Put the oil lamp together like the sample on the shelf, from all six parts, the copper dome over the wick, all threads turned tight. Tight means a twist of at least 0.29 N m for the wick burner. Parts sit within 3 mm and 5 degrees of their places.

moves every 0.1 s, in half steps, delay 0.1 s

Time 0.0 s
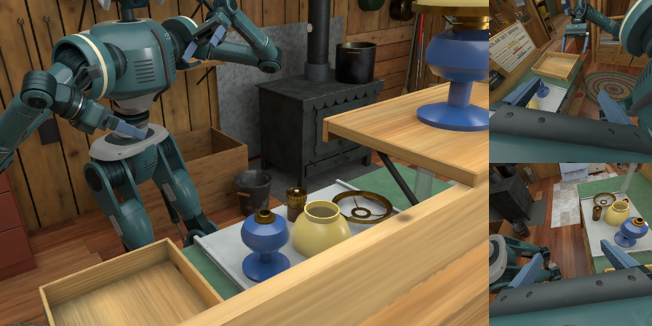C526 R430586477564559548562497421110e341599476 L463555542465548419428542555110e518578630

hold
B502498495
B508494483
B517489468
B524483454
B529479442
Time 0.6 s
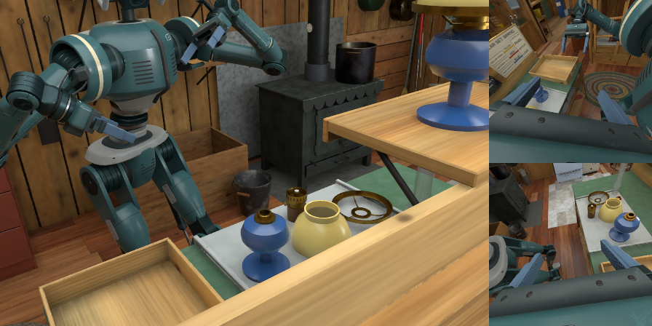C526 R423586468568560542554497416110e334599475 L462555530458548422433542561110e525578613

B532476435
B534475432
B533475434
B530477439
B525481449
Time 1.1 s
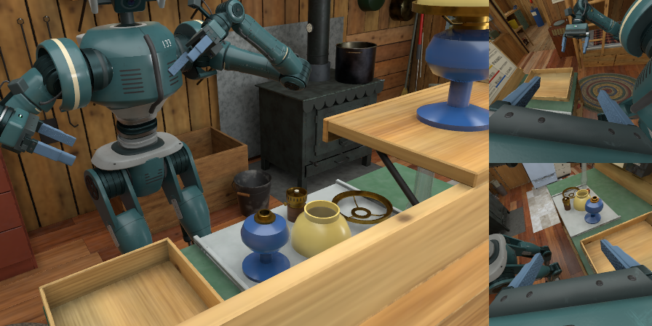C526 R401586445577559524532497405110e317599474 L454555495440548435450541576110e535578560

B519487462
B511493477
hold
hold
hold
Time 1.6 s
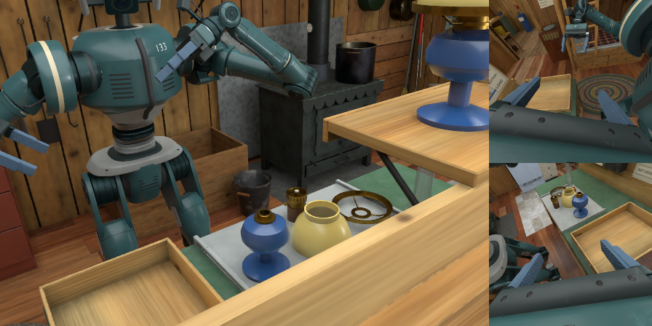C526 R393586440578559518525497403110e311599475 L449555486436548440457542580110e536578544

hold
hold
hold
hold
R513502495 L512508498500496500460
R528506490 L528520495503492501460
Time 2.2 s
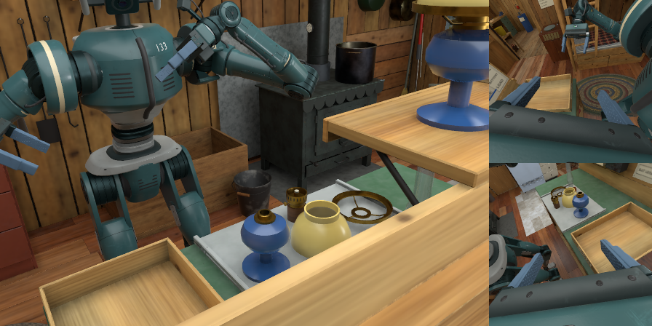C526 R393586440578559518525497403110e311598475 L450556486436548440456542580110e536579545

R554508484501500502500 L552536491505488502460
R575512478 L572550488507484502460
R585512475499500503500 L578556488507482502460
R585510477e500402439 L575554491507480502460
R569510480500500500500 L561544494506484500460
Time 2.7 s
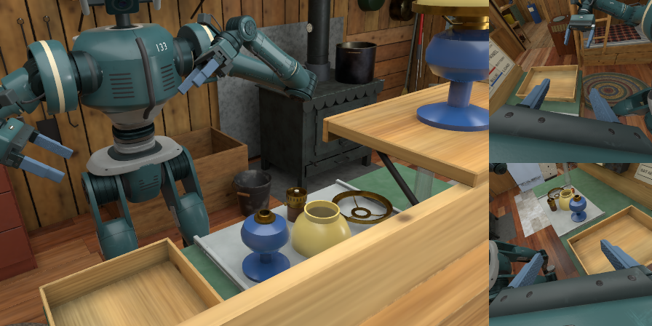C526 R411589435577561519525498403110e311581461 L466567483444550434445537575067e538586565

R545508484e510430463 L544532498504488501468
R533506485e518482473 L534526499503490501500
R533504486500502500500e531528473 L530524500503492501500
R537504490 L530524500504492501500
R540508488 L534528501504492501500
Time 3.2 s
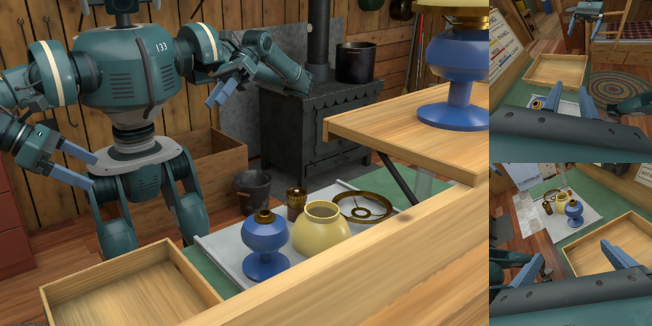C526 R423591431577561519525498403110e317578452 L478576483450552430437533570030e537588576

R559512482 L554542505504486501500
R584514473501500502500 L573560509507480502500
R596514471 L583570514507478502500
R598514472499500503500 L584572518507478502500
R595516474499500503500 L581570519510478503500
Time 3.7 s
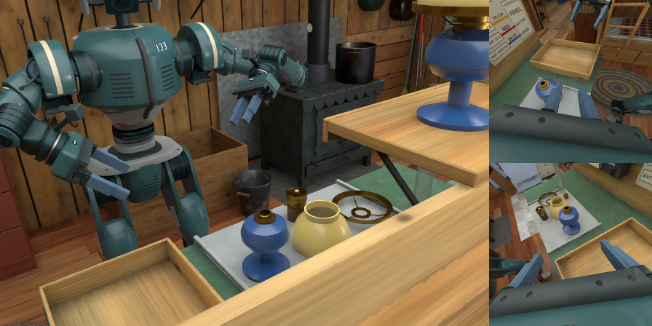C526 R444594425576562519526499403110e342591440 L495591485461555426426528561030e534584597

R594516472501500502500 L580570517510478503500
R591516471501500502500 L582570516509478501500
R582514474 L582570518507478502500
R559510480 L583570520507478502500
R535506486500502500500 L581570521510478503500
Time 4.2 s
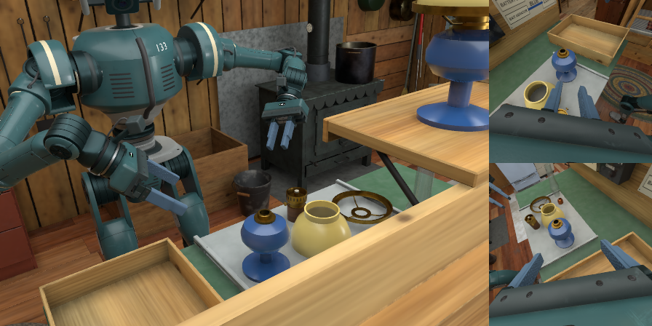C526 R468598418574564520527500404110e366593435 L518610490475560424414522546030e532575608

R516504492 L581570519510476503500
L582570518509476501500
L583570520507478502500
L581570521507478502500
L581570519509478501500
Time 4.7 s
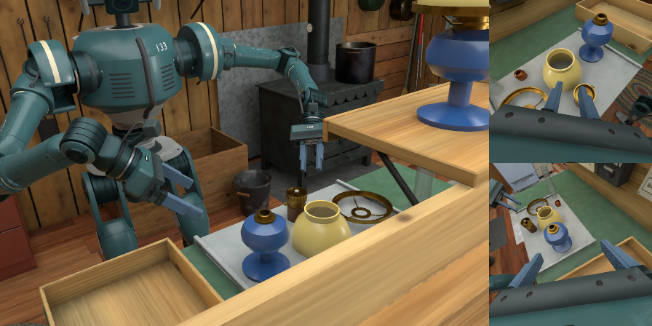C526 R472599417574564520526500403110e368592435 L540630496489565425405517528030e530578608

L576568518510478503500
L555558513507484502500
L532548506504490501500
L513532500
L503518497
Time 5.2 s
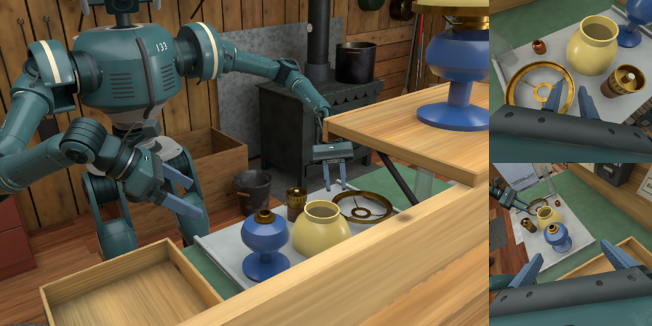C526 R472599417574564520526500403110e368593435 L555646499499570428402513515030e529587605

L499508498
hold
hold
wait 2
L497508499
L495516498
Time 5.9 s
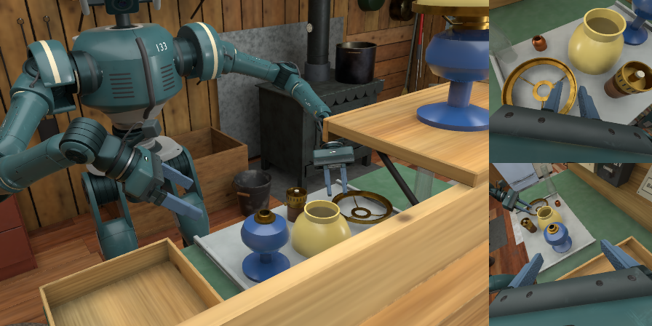C526 R472599417574564520526500403110e368593435 L555647498499570428402514515030e529588605

L494526496
L494532494
L496534493
L498534494
L499526496
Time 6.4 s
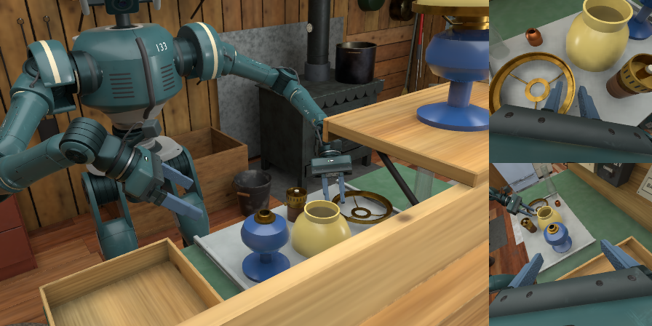C526 R472599417574564520526500403110e368593435 L554655497499570428402514515030e527594602

L499516498
hold
hold
L499500498500500500470
hold
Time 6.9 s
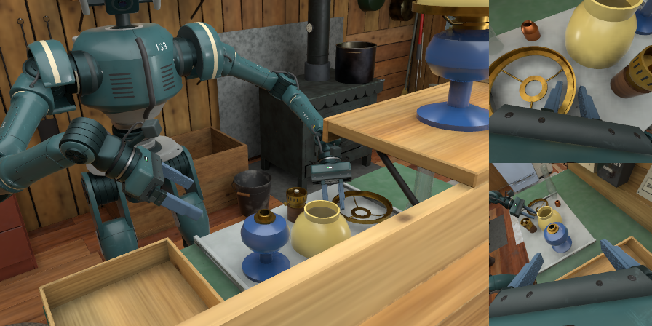C526 R472599417574564520526500403110e368593435 L554658497499570428402514515030e527596601

hold
hold
hold
hold
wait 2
L500488500
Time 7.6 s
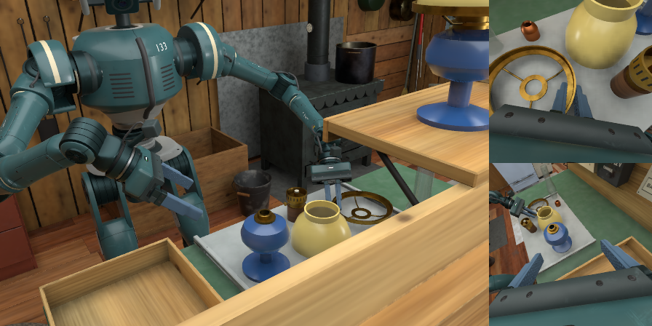C526 R472599417574564520526500403110e368593435 L554658496499570428402514515014e527596601

L498472501
L494450500
L489432498499500498500
L474418492
L459412486499500498500
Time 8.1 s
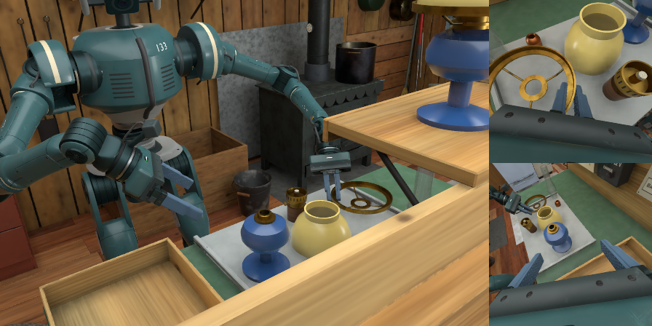C526 R472599417574564520526500403110e368593435 L552646496500570428402514514014e529586605

L454416482
L450422477499500498500
L445432468
L442442461499498498500
L438454454499498496500
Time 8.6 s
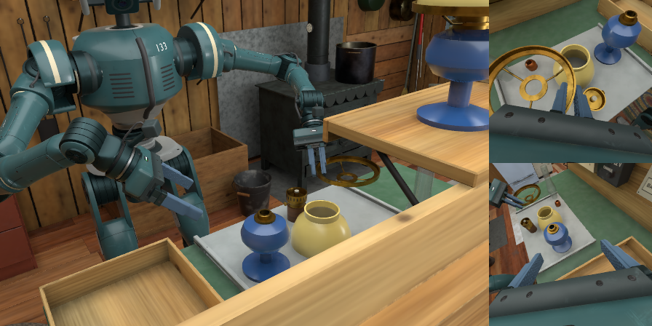C526 R472599417574564520526500403110e368593435 L538625489501570428402516514014e532583603

L435466446
L430476439
L429482434499500498500
L428484432
L425484431499500496500
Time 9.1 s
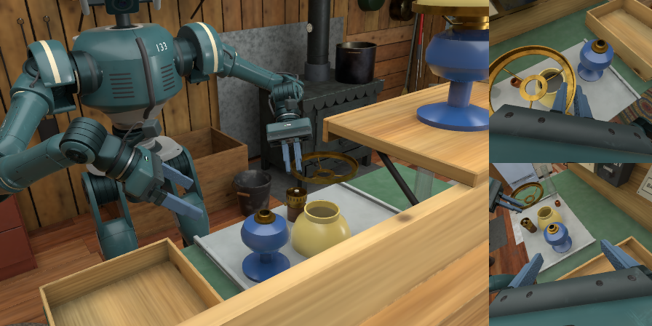C526 R472599417574564520526500403110e368592435 L519617473504569428403518513014e530600581

L425484431
L426484432499500498500
L428486432499498498500
L426486432
L426484432499500498500
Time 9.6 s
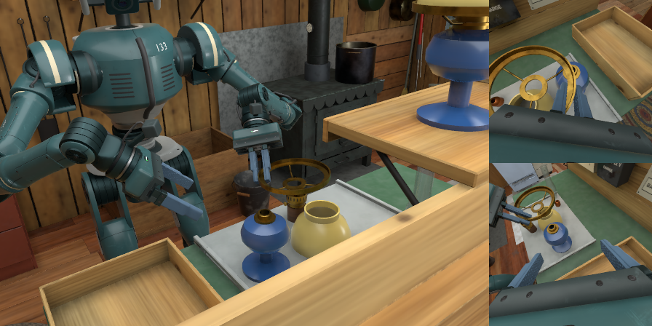C526 R472599417574564520526500403110e368592435 L499613454506569428403521512014e523608552

L432488437499500496500
L453500455
L475514477
L490518491
L497516499
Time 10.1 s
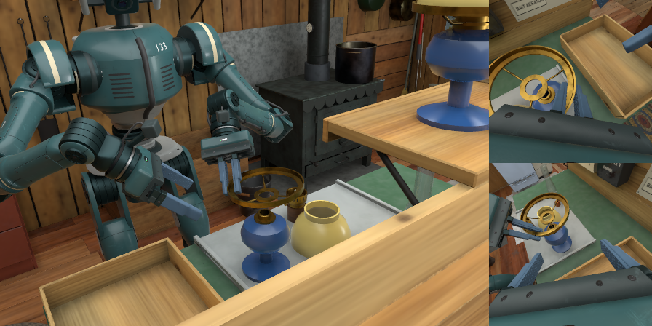C526 R472599417574564520526500403110e368592435 L486613442507568427403522511014e516610539

hold
L501502502
L500500500
hold
hold
L501504502501500502500
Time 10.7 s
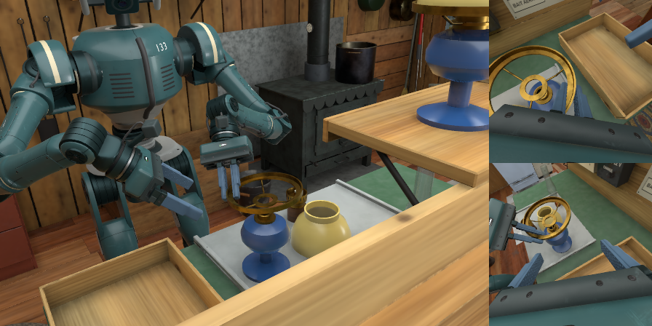C526 R472599417574564520526500403110e368593435 L486614442507568427403522511014e516610540

L499510503501500504500
L499516503501500508500
L499522504501500510500
L501526504501500508500
L501524502
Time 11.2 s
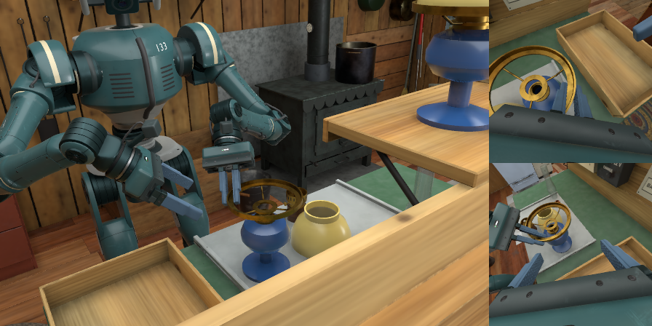C526 R472599417574564520526500403110e368593435 L485619442502569428402515512014e515612543

L500520500
L498516501
L500512500
L500508500
hold
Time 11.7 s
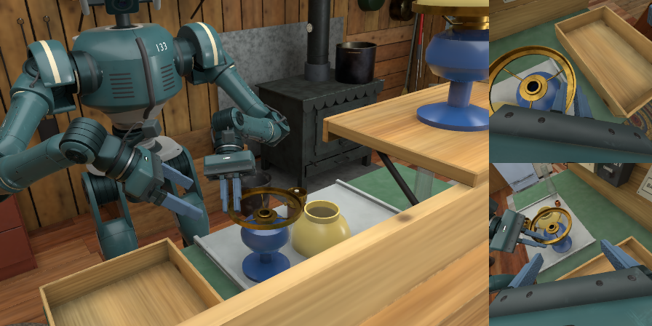C526 R472599417574564520526500403110e368593435 L485623442502569428402515512014e515614545

hold
L500500500501500502516
hold
hold
hold
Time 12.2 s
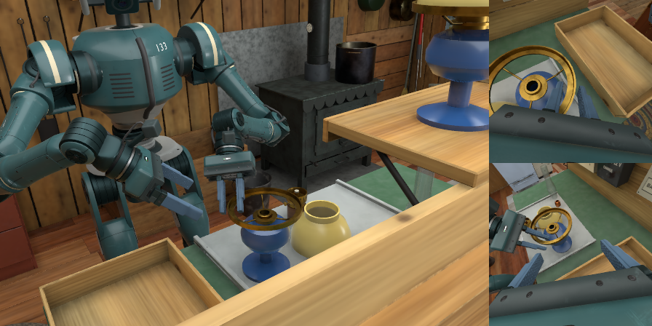C526 R472599417574564520526500403110e368593435 L485623442502569428402514512030e515614545

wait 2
L499488504
L501472510502500499540
R502506506499502498500 L510456516504498501540
R507516514499504492500 L520446521507494502540
R514530527500508483500 L539452527516488505538
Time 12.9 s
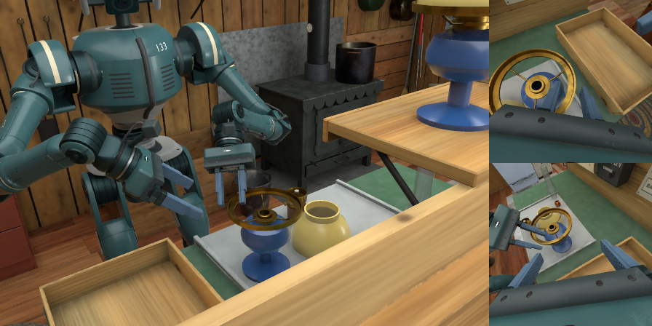C526 R472600418575563519525499403110e366594436 L487616445502571429402514511046e517610543

R517542538502512476500 L557468536526484508500
R520550546504514473500 L560496551531482510500
R521552550503516472500 L555522568533480510500
R521554550502516470500 L551536575532480508500
R521554550502514470500 L550540578530482509500e531484547
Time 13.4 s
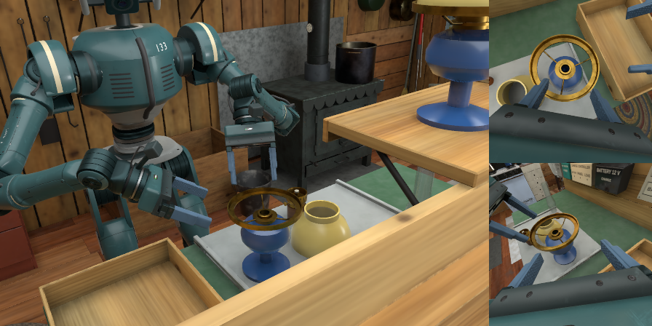C526 R477612429590543509512497401110e358610448 L501614459506587451400505497079e524605547

R521552550502514470500 L550540578530482509500e535476552
R523552549502516470500 L552538577530480509500e537468551
R530550545503516472500 L553536575530480509500e537460551
R538546536504514473500e522544558 L559534573533482510500e531462547
R539530521502508480500e528524533 L560534570531482510500e525464542
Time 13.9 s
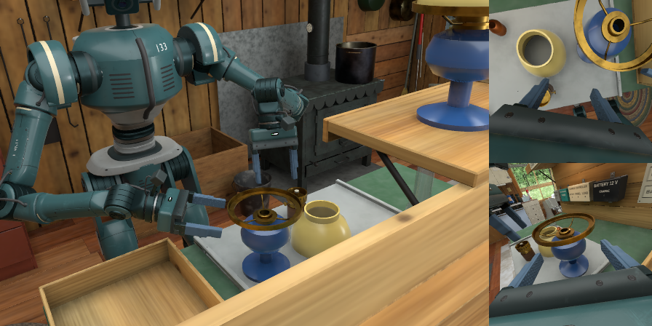C526 R484626442599516497497499400110e359625466 L516624480505598479402500479079e533596561

R535518509501504489500e529510511 L557534567529482509500e520466540
R525508500e523504500 L540534550523486505500e512482528
R515504501e515502499 L525534529514492504500
R506500498e506500500 L511528513
R502500499e502500499 L503518503
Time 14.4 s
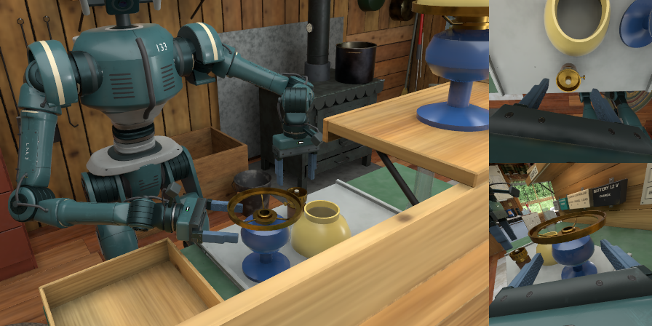C526 R491630444599509494494500400110e364627467 L527634494499600499406499467079e536592568

L500510500
hold
hold
hold
hold
R510500499 L499510498
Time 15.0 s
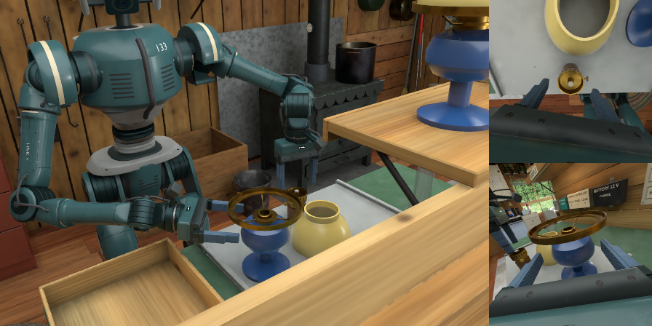C526 R492630444599509494494500400110e364627467 L527636494500600499405500467079e536593568

R522502497 L501522496
R535502497 L501530497
R540504495 L501532497
R545504495 L500526500
R541506496 L500518500
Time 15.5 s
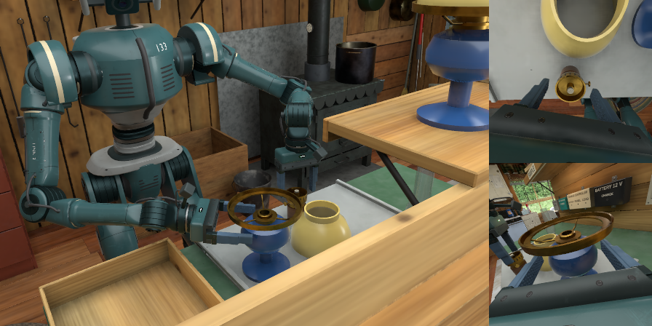C526 R501630443599509494494500400110e374626466 L527643493500600499405499467079e534595568

R531504498
R520504497
R510502499
hold
hold
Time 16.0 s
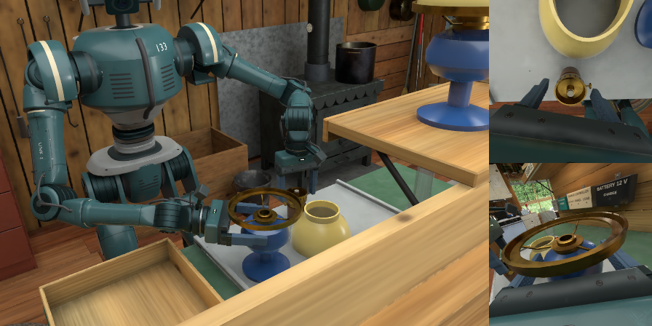C526 R506631443599509494494500400110e379626465 L527644493500600499405499467079e534595568

R500502500500500500460 L500500500500500500460
R500500500500500500460 L500502500502500499460
R499500498500500500460 L500502500502500499460
R499500498500502500490 L499500498500500500460
R499500498500502500490 L500498500500500500460
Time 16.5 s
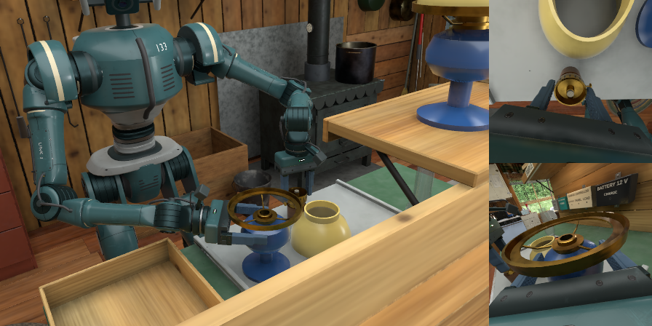C526 R506631443599509493493500400104e379626465 L527644493500600500405500467056e534595568

R499500498500500500490 L500498500500500500490
L500500500500500500490
L500500500500500500490
hold
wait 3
L500490500
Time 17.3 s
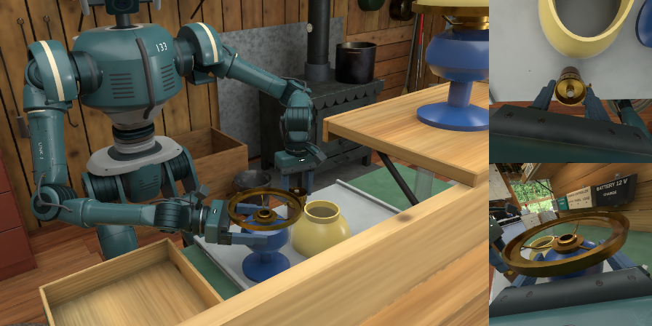C526 R506631443599509493493500400104e379626465 L527644493500600500405500467055e534595568

L500478500
L500460500
L499442496
L494432489500494500500
L490426478500488500500e513464470
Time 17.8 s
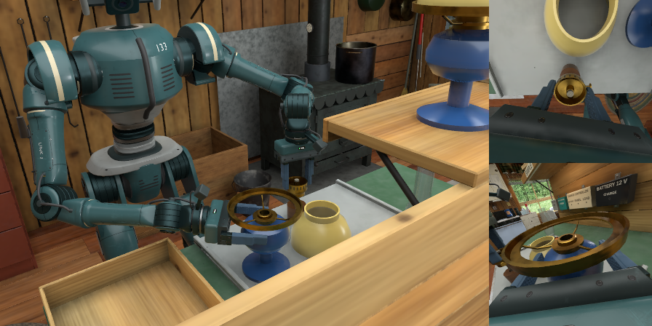C526 R506631443599509493493500400104e379626465 L527632492500600500406500466055e536592566

L484422461500480500500e517444452
L480418448501474502500e515434438
L477418440501472502500e508428432
L477418440500470500500e503422434
L477420440498470501500e496422438
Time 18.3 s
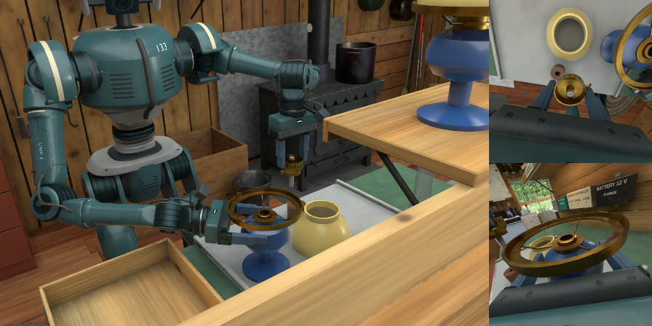C526 R506631443599509494494500400104e379626465 L522610479500600500417500444055e539573549

L475424439498470501500e490416440
L472438436500470500500e481422439
L470456430500470500500e470448432
L463480422498472501500
L456502416498472501500
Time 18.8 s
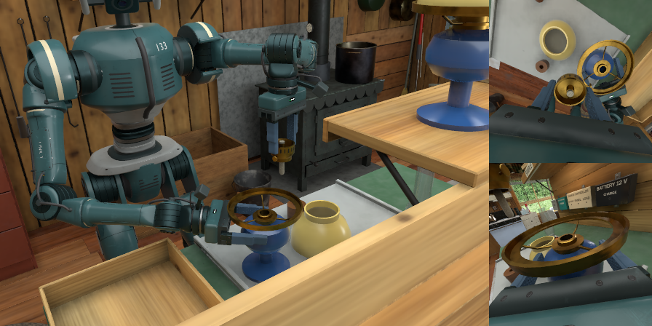C526 R506631443599509494494500400104e378625464 L514596460500600500436500423055e532557531

L456516414500470500500
L457522418500472500500
L469526441500480500500
L482528466500490500500
L493524486497496499500
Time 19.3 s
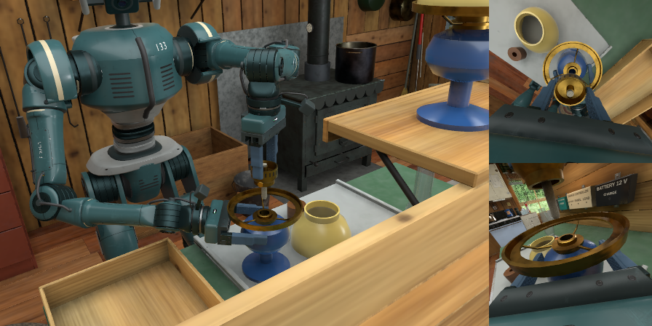C526 R506631443599509494494500400104e379625464 L504601442500600500454500411055e519558515

L499518496
L501508502500500500500
L500502500
hold
hold
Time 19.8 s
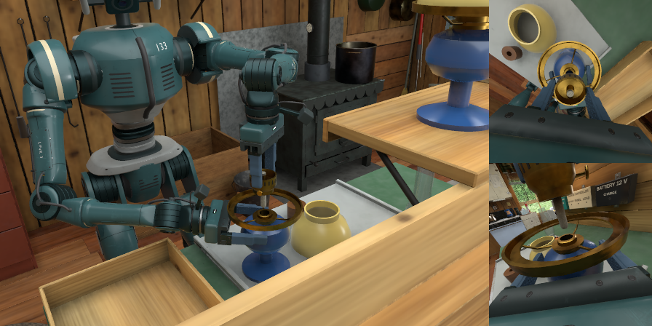C526 R506631443599509494494500400104e378625464 L504604441500600500455500411055e519559514

hold
L503508501
L503518503
L503532503
L503540501
L502542499
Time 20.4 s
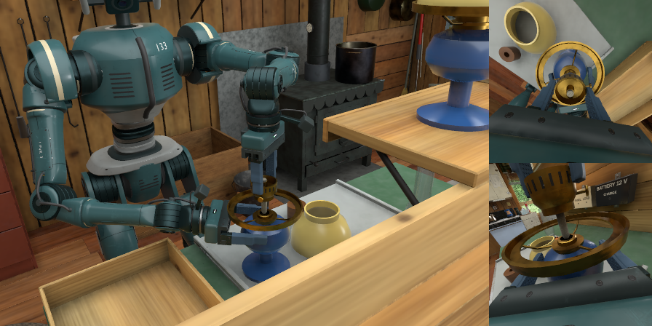C526 R506631443599509494494500400104e378625464 L505610442500600500454500411055e520563515

L500538500
L500532500
L500524500
L500516500
L500510500
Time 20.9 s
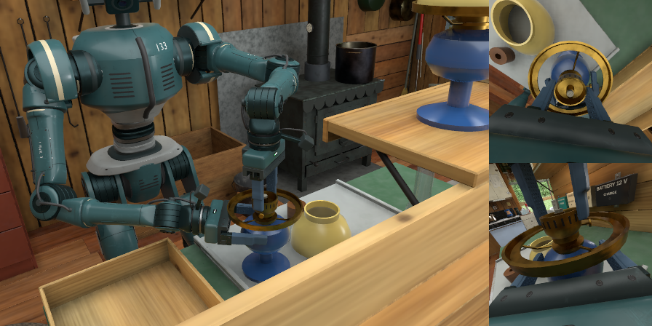C526 R506631443599509494494500400104e378625464 L505618442500600500454500411055e520567516

hold
hold
hold
L502502499500542500500
L502502499500584500500
L502502499498600501500
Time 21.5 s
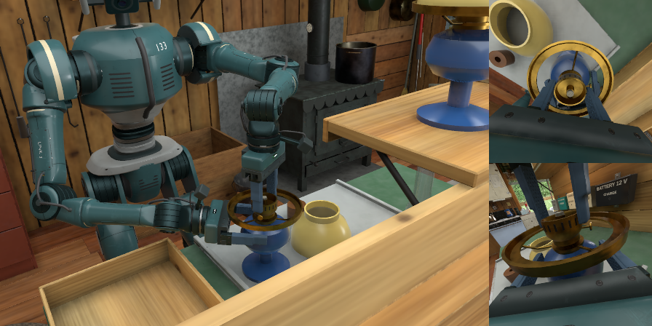C526 R506631443599509494494500400104e379625464 L504619442500600500436500423055e520566515

L503502501498602501500
L503502501497600499500
L503504501497600499500
L504502501499600498500
L505502502499602498500
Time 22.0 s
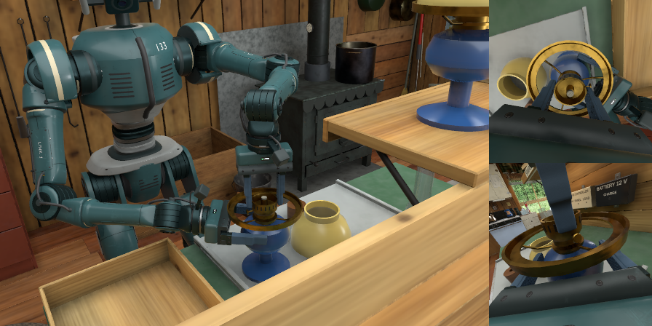C526 R506631443599509494494500400104e379625464 L504619442500600499400500508055e520565516

L505502502499602498500
L506502500499600498500
L506504500499600496500
L506504500497600497500
L506502500497600497500
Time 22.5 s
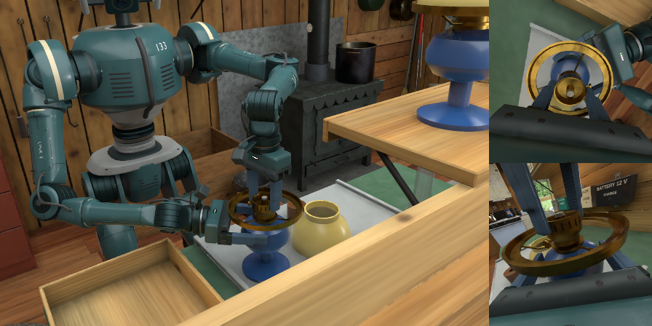C526 R506631443599509494494499400104e379625464 L504619442499600500449499586055e520565515

L508502499497600497500
L506504498497602497500
L506504498495602498500
L506504498496600499500
L506504498496600499500
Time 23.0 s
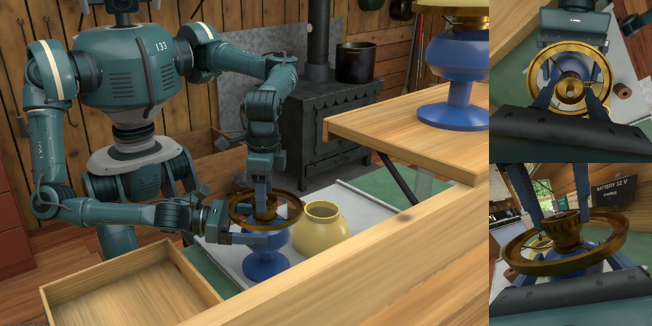C526 R506631443599509494494499400104e379625464 L504619442500600501541499591055e520564515

L505504496496600499500
L503504497498602501500
L503504497498602501500
L503504497498594501500
L503504497498558501500
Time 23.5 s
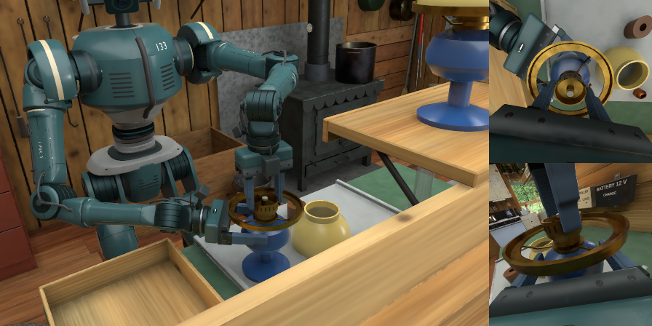C526 R506631442599509493493500400104e379625464 L504619442500600500598500519055e520563515

L503504497498520501500
hold
hold
L502504499500500500513
hold
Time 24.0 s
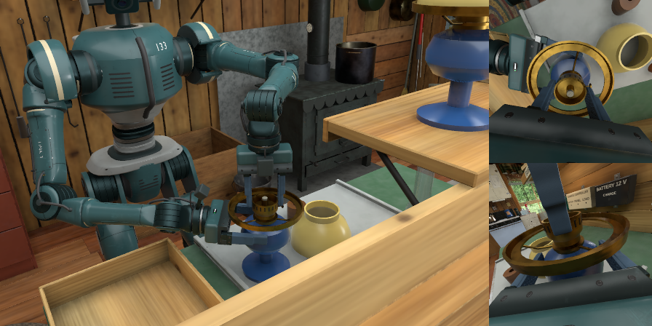C526 R506631442599508493493500400104e379625464 L504619442500600500600500502056e520563516

hold
hold
L499498498500476500500
L499498498501432502500
L500496500501402502500
